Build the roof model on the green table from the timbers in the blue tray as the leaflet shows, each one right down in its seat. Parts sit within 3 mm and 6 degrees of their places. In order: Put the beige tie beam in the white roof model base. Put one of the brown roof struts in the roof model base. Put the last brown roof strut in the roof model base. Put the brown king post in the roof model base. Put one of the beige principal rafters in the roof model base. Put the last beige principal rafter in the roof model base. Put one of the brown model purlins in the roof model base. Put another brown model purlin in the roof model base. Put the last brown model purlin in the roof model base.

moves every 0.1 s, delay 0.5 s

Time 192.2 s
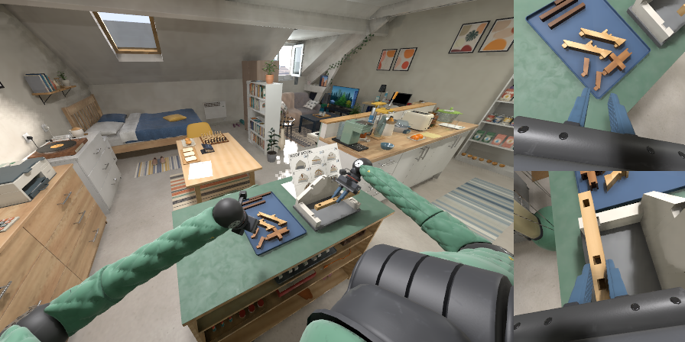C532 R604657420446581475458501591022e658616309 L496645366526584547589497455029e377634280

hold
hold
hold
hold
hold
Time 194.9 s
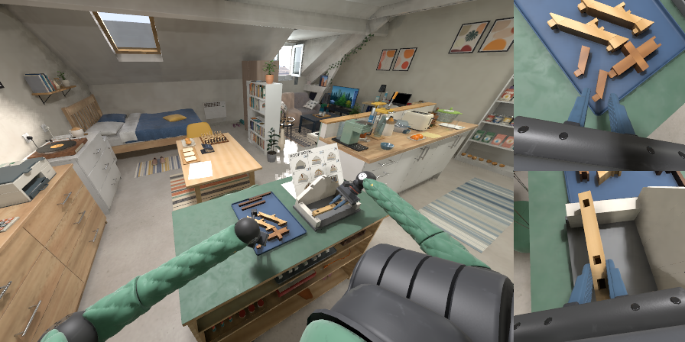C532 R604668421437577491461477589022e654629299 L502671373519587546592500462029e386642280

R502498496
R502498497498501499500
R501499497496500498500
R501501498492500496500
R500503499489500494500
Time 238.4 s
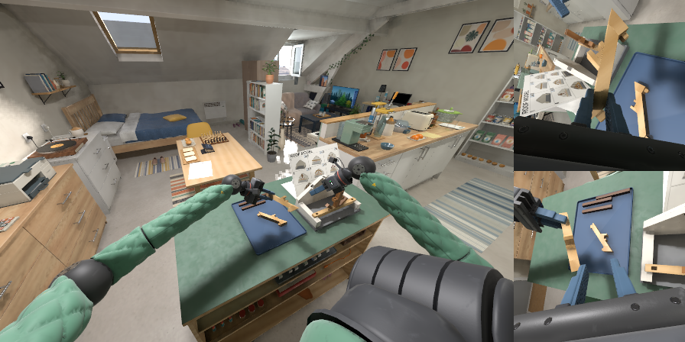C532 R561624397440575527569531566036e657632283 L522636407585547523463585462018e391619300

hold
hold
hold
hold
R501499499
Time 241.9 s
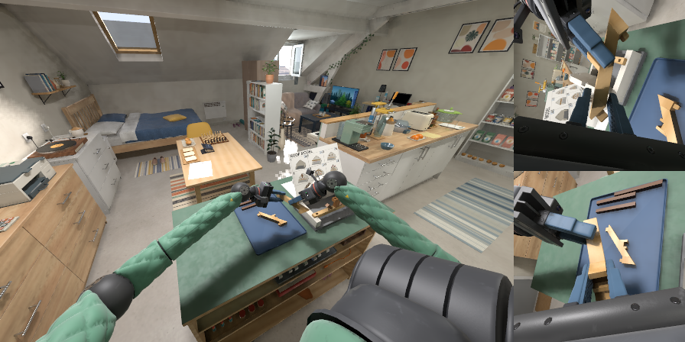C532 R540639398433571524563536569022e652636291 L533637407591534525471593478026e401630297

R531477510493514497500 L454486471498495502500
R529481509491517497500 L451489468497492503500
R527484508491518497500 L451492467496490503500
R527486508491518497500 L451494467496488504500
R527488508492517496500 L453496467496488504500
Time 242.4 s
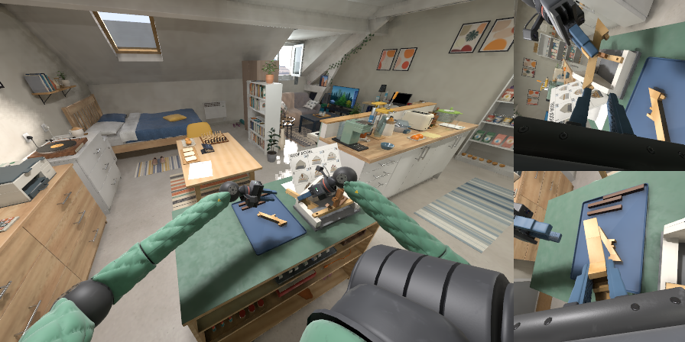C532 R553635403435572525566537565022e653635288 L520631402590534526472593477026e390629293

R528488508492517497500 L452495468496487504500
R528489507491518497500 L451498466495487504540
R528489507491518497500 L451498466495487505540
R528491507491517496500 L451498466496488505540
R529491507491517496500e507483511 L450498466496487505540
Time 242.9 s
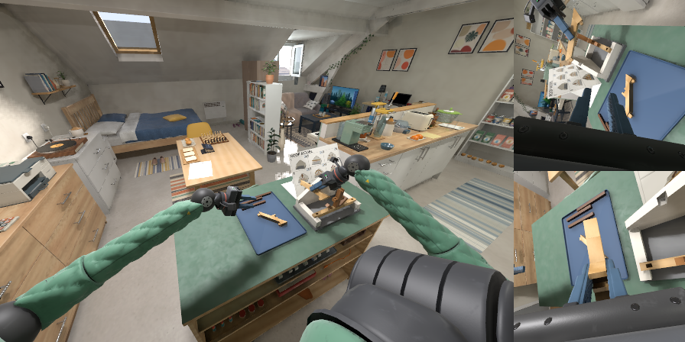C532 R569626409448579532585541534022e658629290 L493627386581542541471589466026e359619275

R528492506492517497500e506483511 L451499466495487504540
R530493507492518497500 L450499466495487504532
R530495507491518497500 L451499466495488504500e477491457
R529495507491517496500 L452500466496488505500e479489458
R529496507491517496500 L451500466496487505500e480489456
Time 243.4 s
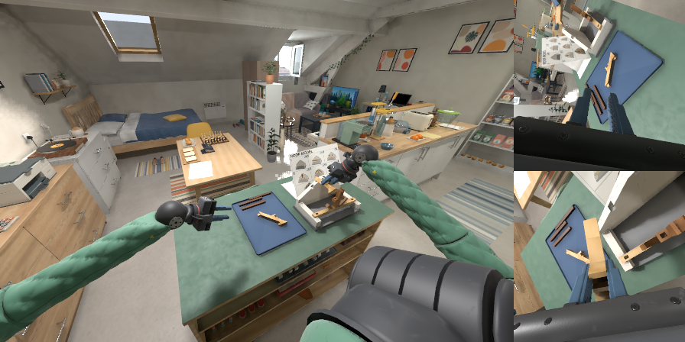C532 R583622412461586532592540503022e660624292 L470627371568550553473585454028e343616258

R530499506492517496500 L450500465495487505500
R529499506492517497500 L451499465495487504500
R529501506492517497500 L451500465495487504500
R529503507491518497500 L450501464496487505500
R528506507491518496500 L450501464496487505500e488481453
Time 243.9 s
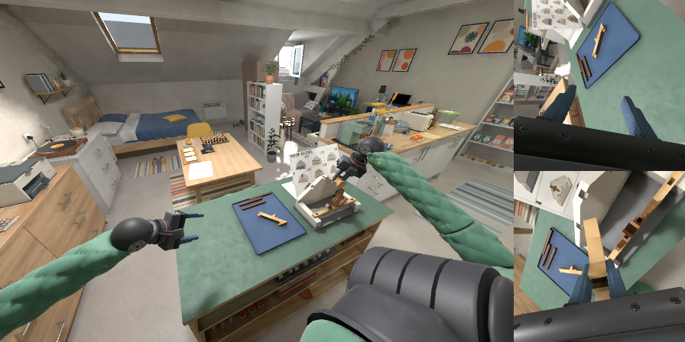C532 R598620417476593528589533469022e663618296 L445627354550560563479579442071e330612234

R527507507491517496500 L450500465495487505500
R525510506492517497500 L450500465495487505500
R524513507492517497500 L450501464495487505500
R522516507492517497500 L450501464496487505500
R519520506492517497500 L452500464496487504500
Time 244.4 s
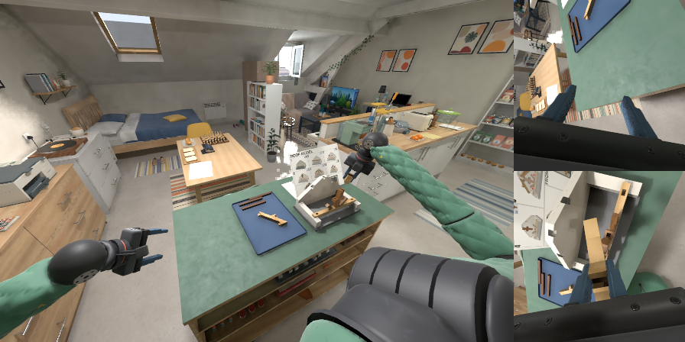C532 R615622422489598518574520436022e665611301 L417628336528569567489572431071e320604203

R517531508493515497500 L450501463495487504500e499475455
R513540510494512497500 L449501462495487505500
R507543511 L450501463495487505500
R501539510e498496510 L451501463496487505500
R497529508 L451500463496487505500
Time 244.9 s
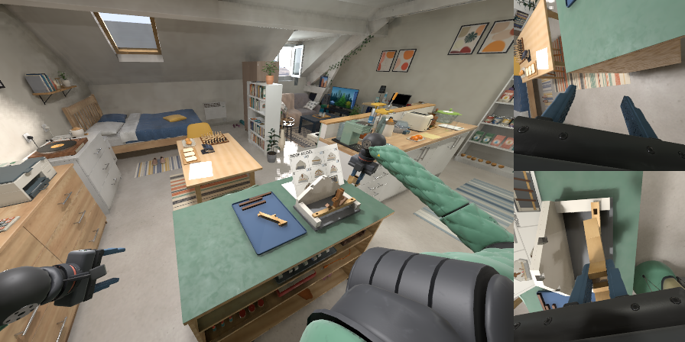C532 R626629425497600506554507416022e665608305 L394629320509575566499566425071e318596183

R496519506 L450500462496487504500
R497509503500501500500 L451501463496489503500
R499502501 L452501463497491503500
L455501465498494503500
L461500469499497502500
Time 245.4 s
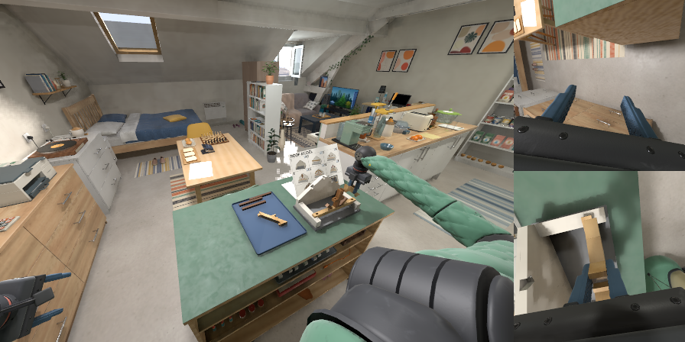C532 R630651431500600499542499409022e664606310 L366629300486580558513560421071e320581153

L476500481
hold
hold
hold
L500499498500499500500
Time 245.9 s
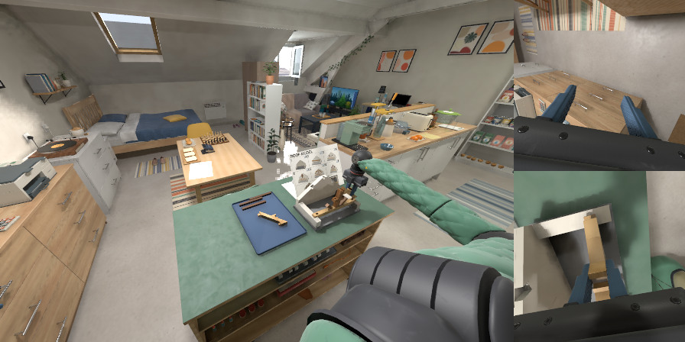C532 R629653433500600499542499409022e664606312 L344630285475581552521557421071e325570137

hold
R500497497
R499497497
L500499499
hold
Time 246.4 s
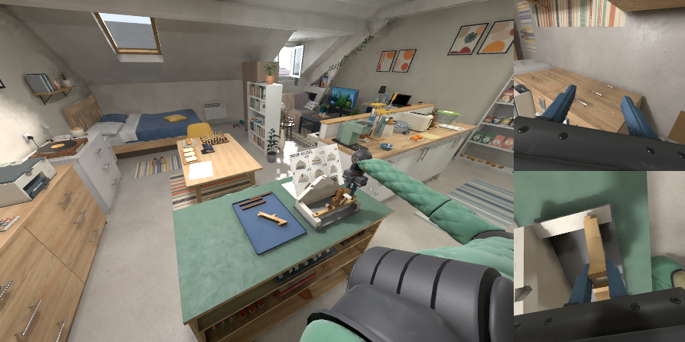C532 R629654433500600499542499409022e664606312 L340630282474582552521557421071e328567131

hold
hold
R500499498
R498501499501499501500
R497502499
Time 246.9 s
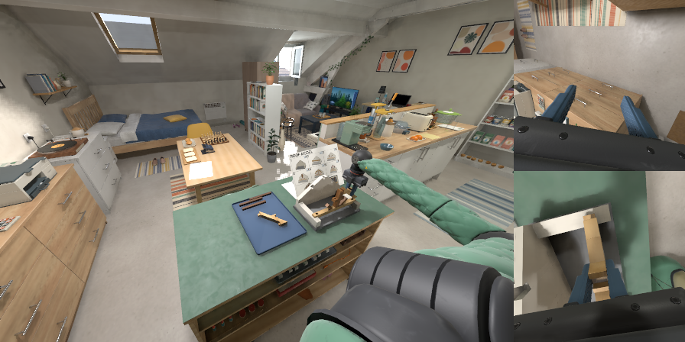C532 R629653433500600499542499409022e663606312 L340630282474582552522557421071e328567132

R498503499
R499503499
R500503499
R500503499
R500504498501500500500
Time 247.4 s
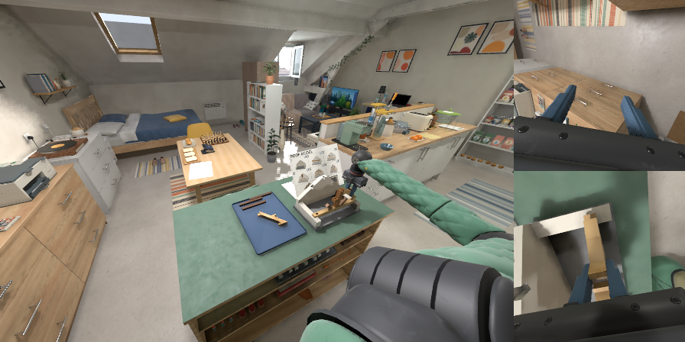C532 R629654433499600500542500409022e663606312 L340630282474582552522557421071e328567131

R500504498
R500504498
R499503499
R499501499
hold
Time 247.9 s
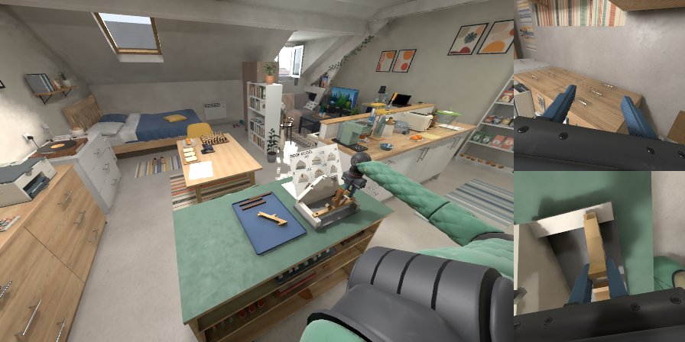C532 R628657433499600500542500409022e663607312 L340630282474582552522557421071e328567132

hold
R500500499500500500510
hold
hold
hold
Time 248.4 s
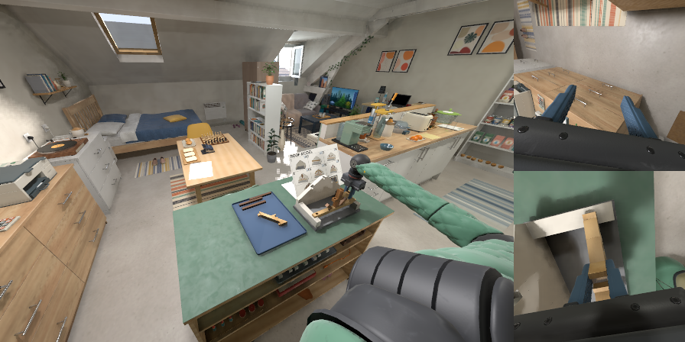C532 R628659433499600500542501409022e663607312 L340630282474582552522557421071e328567132

hold
hold
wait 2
R500493498
R500483498
R500473498
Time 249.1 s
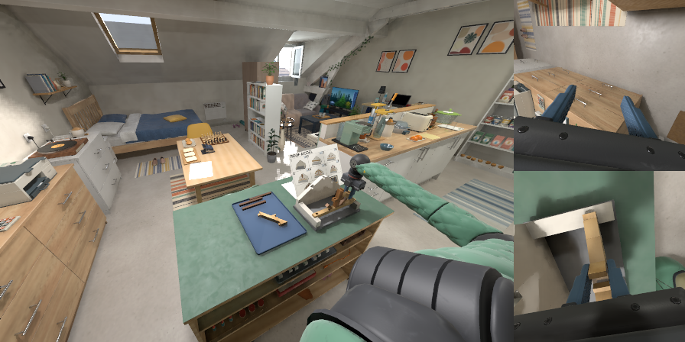C532 R628659433500600500542500409032e663607312 L340630282474582552522557421071e328567132

R499465497
R494459495500501501500
R483455491500502502500
R470458487500505504500
R457467485500509507500e497502505
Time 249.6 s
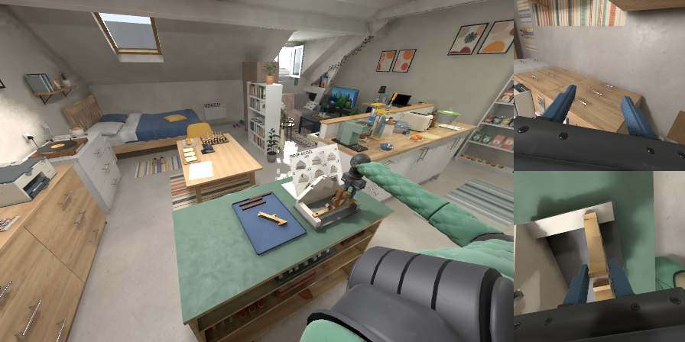C532 R629657433499600500542500409032e663607312 L340630282474582552522557421071e327567131

R449479484500511510500e501493503
R445489485500512511500e501493503
R443495484499513512500e498502503
R443501485499513512500
R442504486500513512500
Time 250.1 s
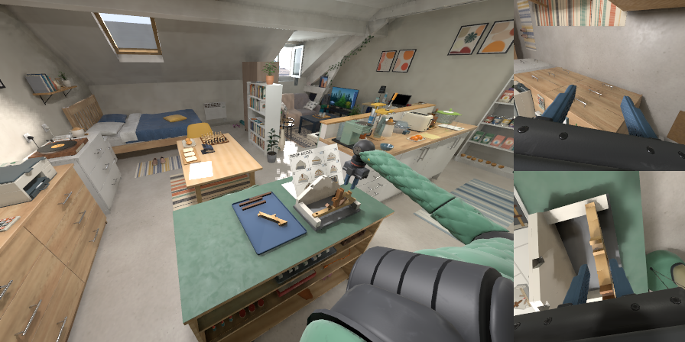C532 R622638430496600501539502408032e663606312 L340630282474582552522557421071e327567131

R442507488500513512500
R443510488500513512500
R443513488500513513500
R445514489500512512500
R445517490500513512500e489520501
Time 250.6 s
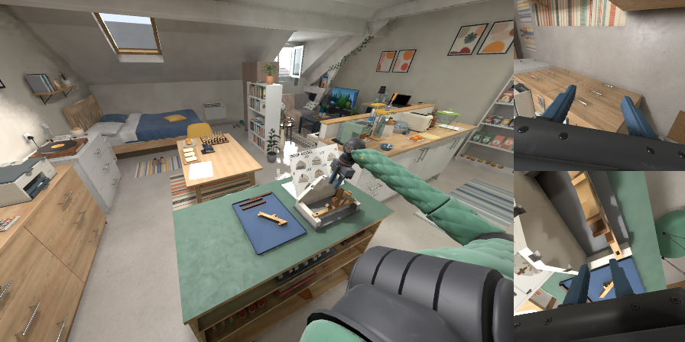C532 R595633424479598503518507402032e663607313 L340630282474582552522557421071e328567132

R446519491500513512500
R447521492501513512500
R449523493501512512500e475541496
R450527494500513512500e470548494
R452530496500513512500
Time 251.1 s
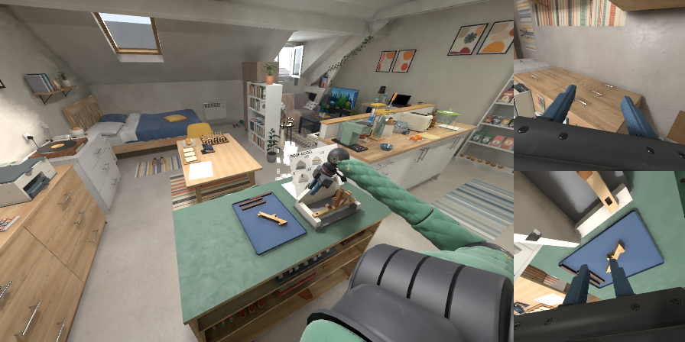C532 R566639419462592510494508401032e658617313 L340630282474582552522557421071e328567132

R454533499501513512500
R460536501501511510500
R468539503500508507500
R477535504500504504500
R489519503501502502500
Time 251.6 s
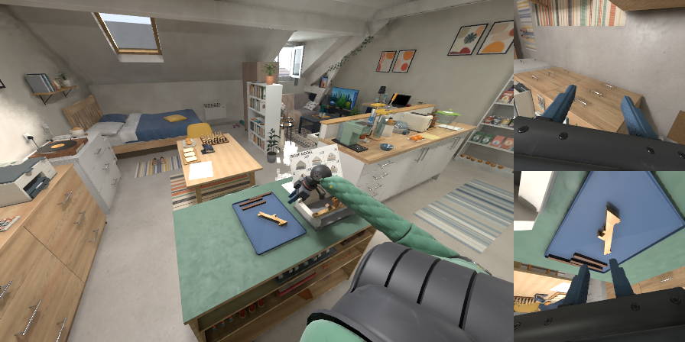C532 R538652416447582522468504405032e646638310 L341630282474582552522557421071e328567132

R497506500
hold
R501499499
hold
hold
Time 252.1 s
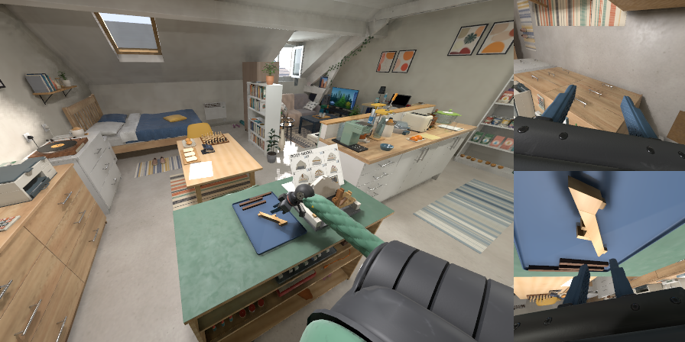C532 R522668417441575530455500411032e635652307 L341630282474582552522557421071e328567132

R501500501
R502501502
hold
hold
hold
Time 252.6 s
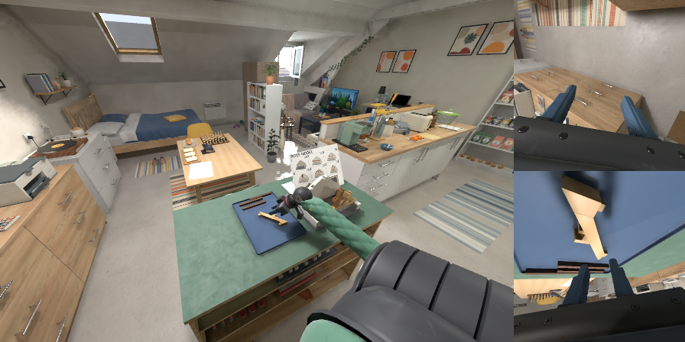C532 R521670417441574531454500411032e634653306 L341630282474582552522557421071e328567132

R494511501
R488523504499499500500
R486528505e485509506
R490522504e488507505
R493516502e491506503
R496511501
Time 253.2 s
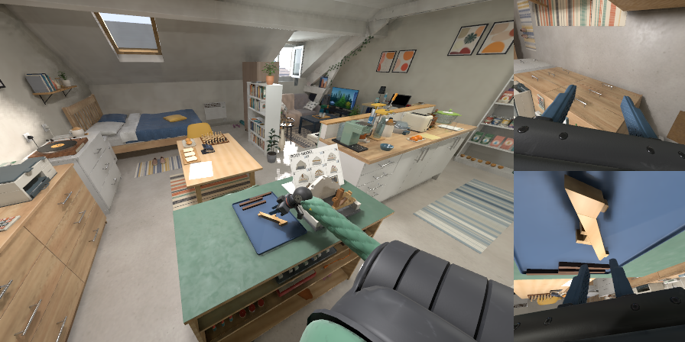C532 R521671418441574531455500411032e634653306 L341630282474582552522557421071e328567132

R498505500
hold
hold
R501499500500500501468
hold
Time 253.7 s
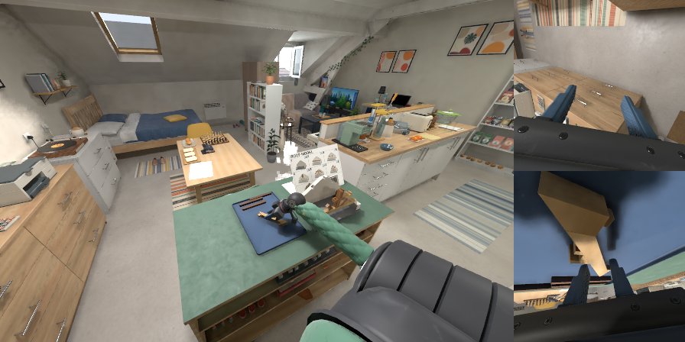C532 R516682420440575529455500411032e629657307 L341631282474582552522557421071e328567131

hold
hold
hold
hold
hold
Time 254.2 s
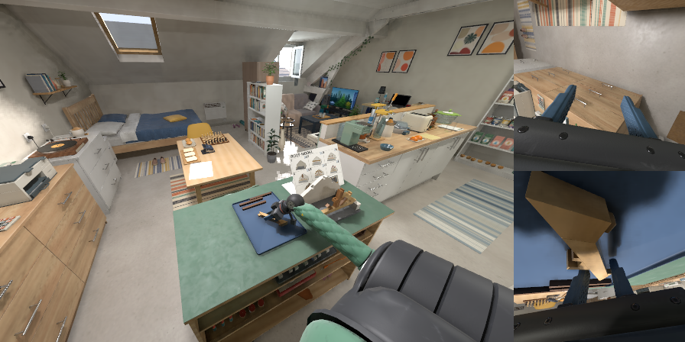C532 R515684420440574530455499411029e628658307 L341631282474582552522557421071e328567132

hold
R501487499
R503475499
R511465497503498499500
R520465494506495498500
R524471492510492496500
R522480493513490495500e524480494
R521486495515489495500e522481492
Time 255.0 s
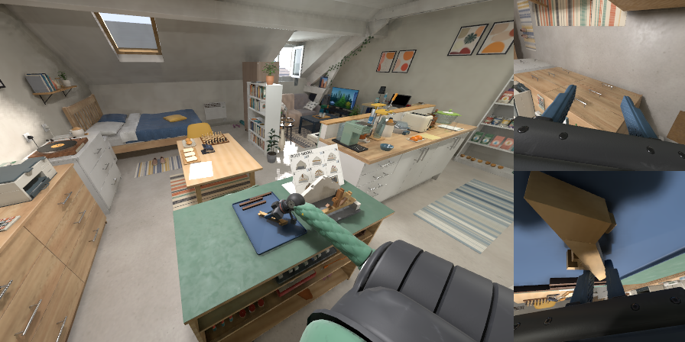C532 R515681420440574530455499411018e628658307 L341631282474582552522557421071e328567132

R520488495515489495500e521483490
R520489495515489495500e519484489
R520489495516489495500e519484488
R520490494515489495500
R521490494515489495500
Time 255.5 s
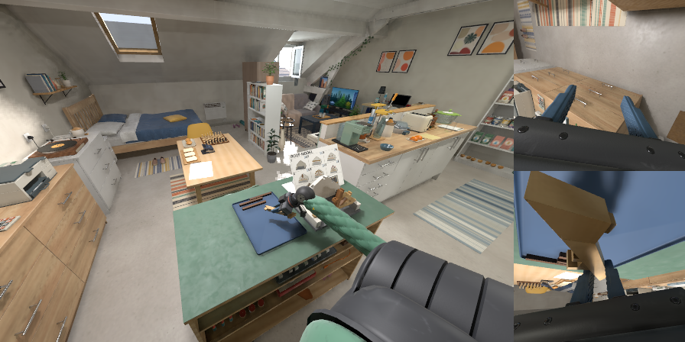C532 R524667417440573534467516407018e638649306 L341630282474582552522557421071e328567132

R522490494516489495500
R521491494515489495500
R521492494515489495500
R521491495515489495500
R521492494515489495500e514484485
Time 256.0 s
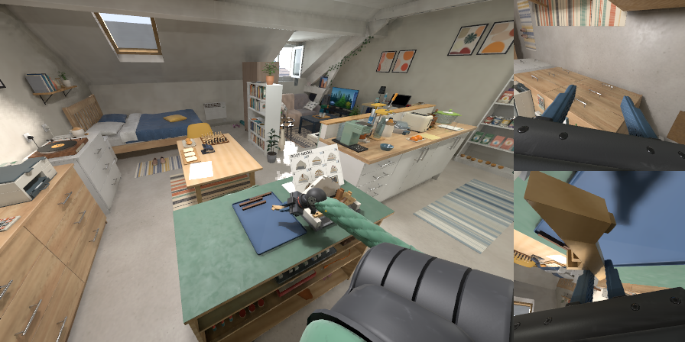C532 R535662415439568542490545411018e650639297 L341630282474582552522557421071e328567132

R521492494515489495500e514483485
R521492494516489495500
R521493494515489495500
R521493494515489495500
R522493494515488495500
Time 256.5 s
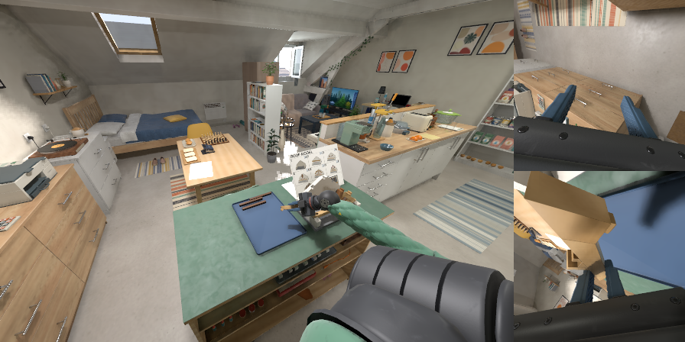C532 R545658413437562546509565425018e656633289 L340630282474582552522557421071e328567132

R522493494516488495500
R521494494515489495500
R521494494515489495500
R522494494515489495500
R522495494515489495500e497506482
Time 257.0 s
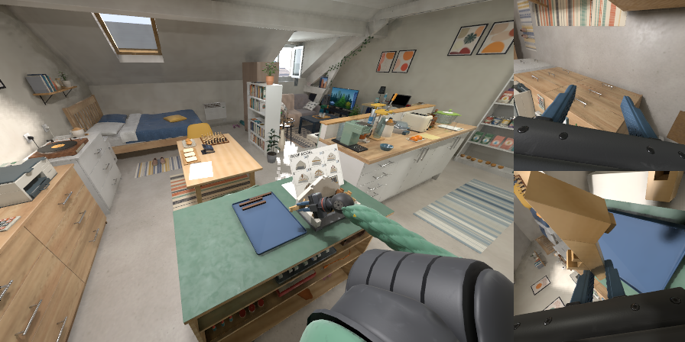C532 R555655410433556549529581449018e662626280 L340631282474582552522557421071e328567132

R521495494516489495500e495509483
R522495494516489495500e493512484
R522495495515489495500e491515485
R523496495515488495500
R525497496515489495500
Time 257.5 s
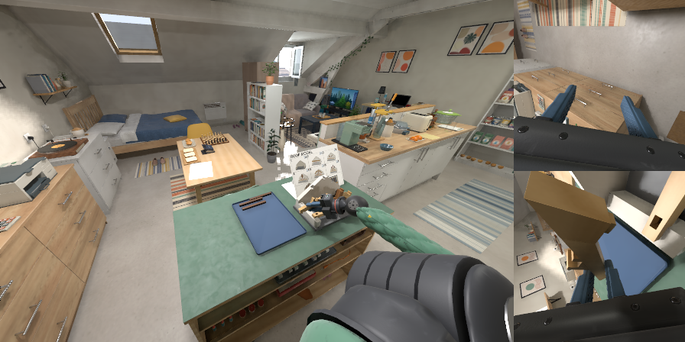C532 R566653407428549549544587478018e664625269 L340631282474582552522557421071e328567132

R533500499513491496500
R539503503509493496500
R525509512505496498500
R506514521
R493515523
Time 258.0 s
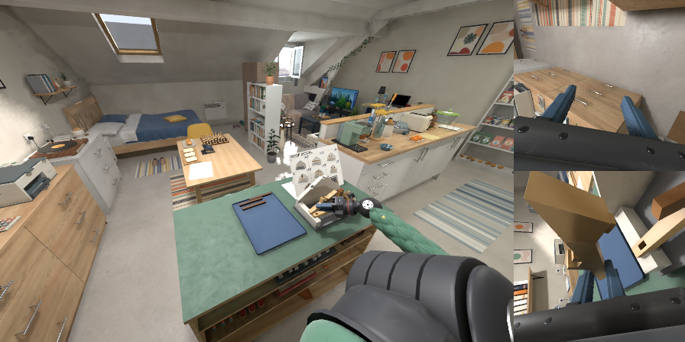C532 R578651405422542546554583515018e659633259 L340631283474582552522557421071e327567133

R493510518
R496506509
hold
hold
hold
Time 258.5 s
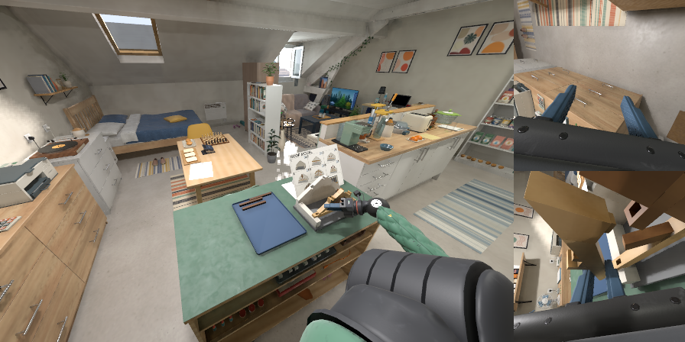C532 R587656411420541545555579526018e656637262 L340631283474582552522557421071e327567133

hold
hold
hold
R499498499
hold
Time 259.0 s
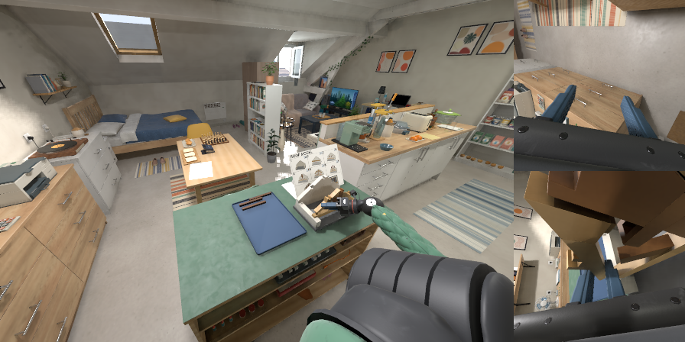C532 R586658414421541545555579525018e655638266 L340631282474582552522557421071e327567132

hold
hold
R501500499
R503502500
R504503500
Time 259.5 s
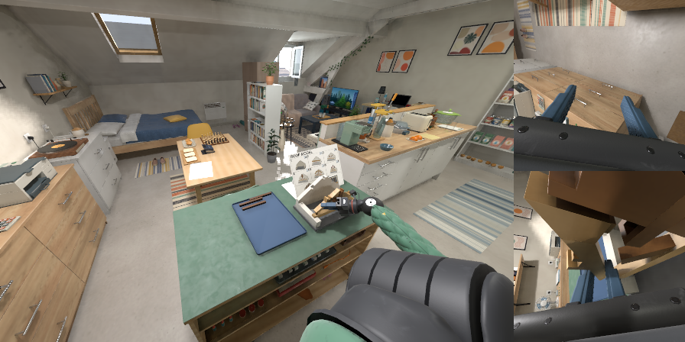C532 R586658414421541545555579525018e655638266 L340631282474582552522557421071e327567132

R504503500
R502503499
R501504499
R501504499
R501504499
R500504499
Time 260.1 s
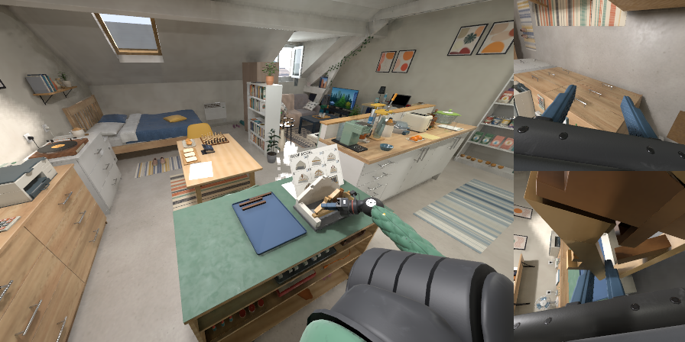C532 R587659414421541545555579525018e655639266 L340631283474582552522557421071e327567132

R500505499
R500505499
R500504499
hold
hold
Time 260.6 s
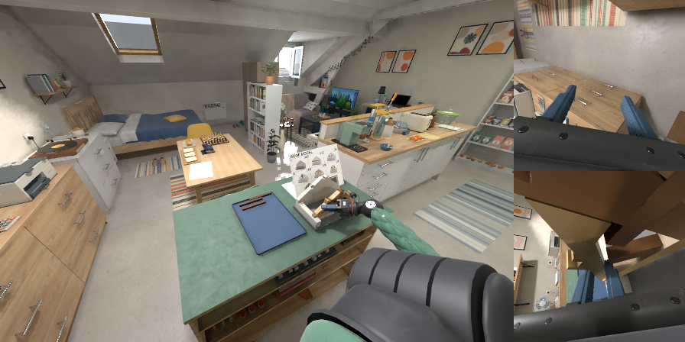C532 R587662414421541545555579525018e654640266 L340631283474582552522557421071e327567132

R500499499500500500500
hold
hold
hold
hold
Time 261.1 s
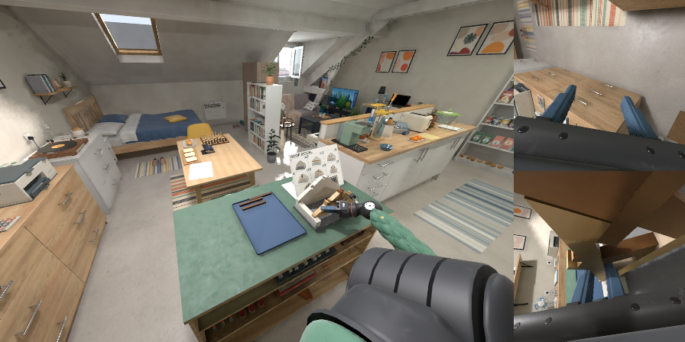C532 R587664414421541545556579526018e654641266 L340631283474582552522557421071e328567133

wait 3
R500499499500500500510
R500499499500500500508
hold
hold
R502498498
R509494494
R517490490
R524483485
R523476483
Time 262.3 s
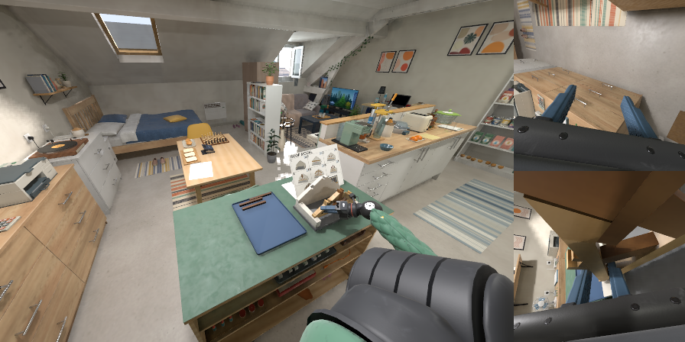C532 R587664414421541545556579526026e653641266 L340631283474582552522557421071e327567133

R504468487499502498500
R481464494497505496497
R463471503496510493500e519471512
R456481508495514491500e511484519
R455489511495516490500e507489528
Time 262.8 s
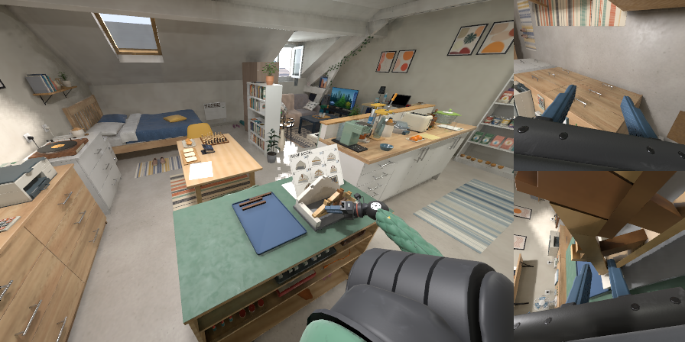C532 R593661411421541545556579526026e655639261 L340631282474582552522557421071e328567132

R457492512495516490500e505490537
R457494512494516490500e500494545
R457497513494517490500
R457498513494517490500
R459499513494516490500
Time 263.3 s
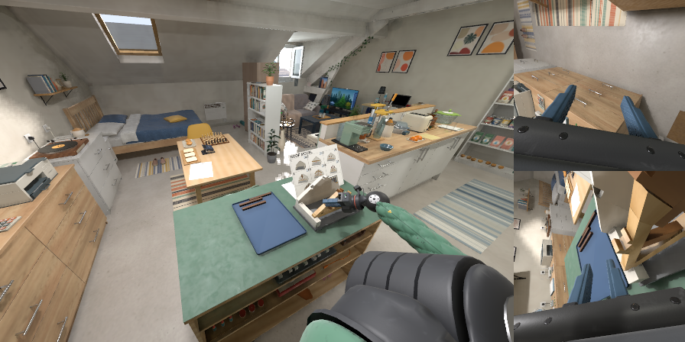C532 R583647410431551552565574513023e662628263 L340631283474582552522557421071e327567133

R460499513494516490500e482501568
R463500512495515490500e481494570
R465500510495514491500e480491568
R469501508495512492500e481485564
R471501508496511493500e484469567
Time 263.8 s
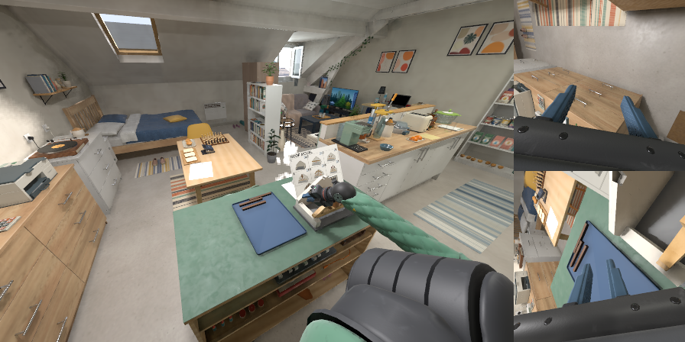C532 R561646416458567561578562486023e660628285 L340631283474582552522557421071e327567133

R475501507497510494500e486460564
R480502506497508494500e484467554
R482502506497507495500e478488541
R482502505497507496500e470510531
R480502505496508495500
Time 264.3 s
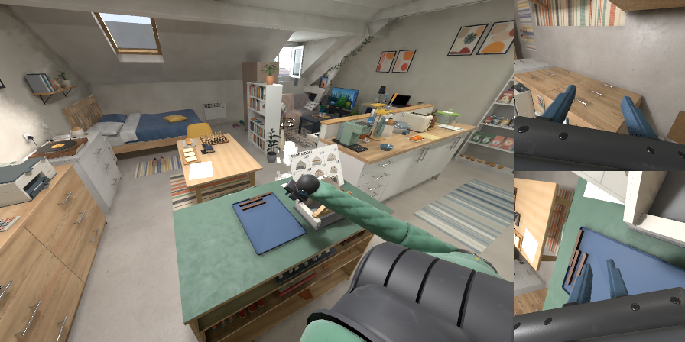C532 R542646422486577562579546460023e651626317 L341631282474582552522557421071e328567132

R478503506496509494500
R476504507496509494500
R474505508496510494500
R469507510496512493500
R467508511496513492500
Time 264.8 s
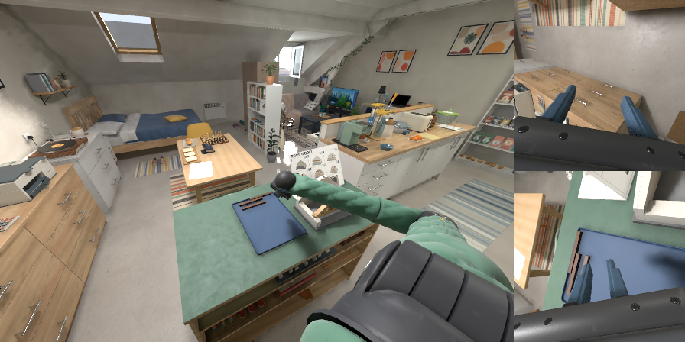C532 R530648427505581558576535445023e639618344 L341630282474582552522557421071e328567131

R470508509496512492500
R478507506497509494500
R482507505497508495500e468496521
R484507505497507495500e479472532
R485508507497507495500e483457538
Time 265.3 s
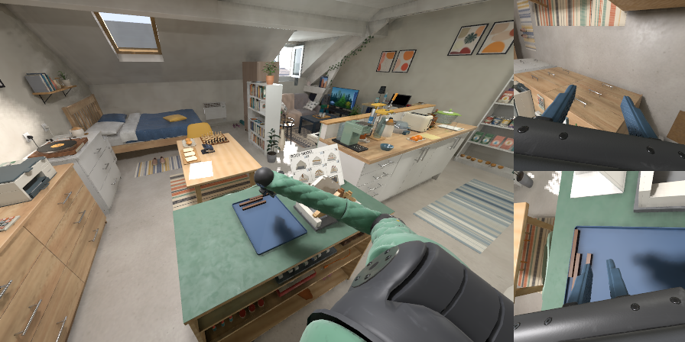C532 R518651431522584550569523431023e619631353 L341630282474582552522557421071e328567131

R484513508497508495500e478457538
R482516509497509495500e471462535
R482518510497509495500e468469530
R485527511497507496500e468475524
R490534511497506498500e471482518
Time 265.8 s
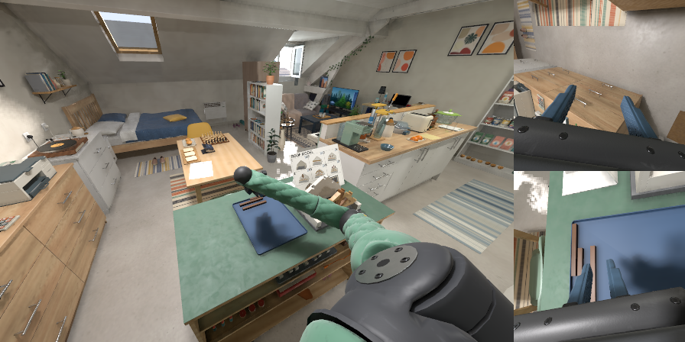C532 R506655435540583539558511419023e599633365 L341631281474582552522557421071e329566131

R497523507e482492509
R500507502500501500500e490498504
hold
hold
hold
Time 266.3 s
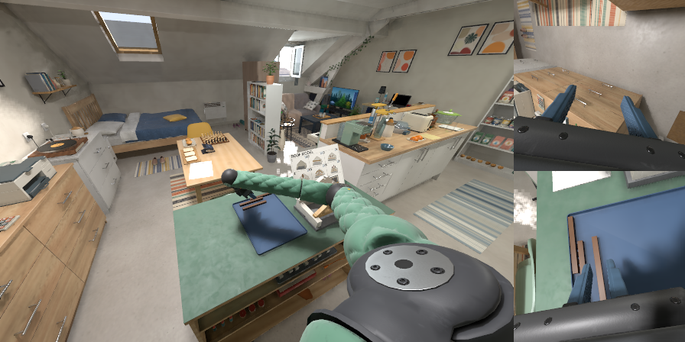C532 R497665440553580529546501411023e587614381 L341631281474582552522557421071e329566130

hold
hold
R502499500
hold
hold
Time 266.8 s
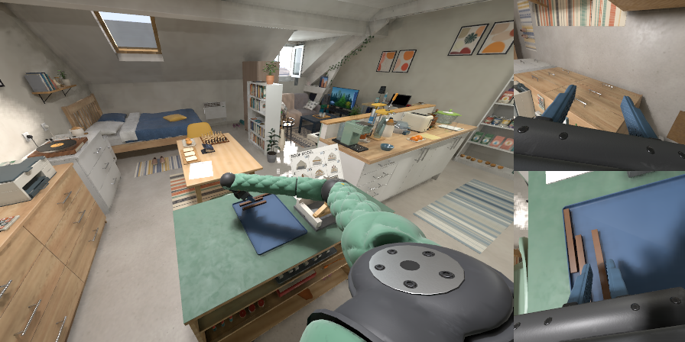C532 R496671442555579526543500410023e584611383 L341630281474582552522557421071e329566130

hold
R502501500
R505512502e496495503
R509524504499500501500e496489506
R511526505e496488506
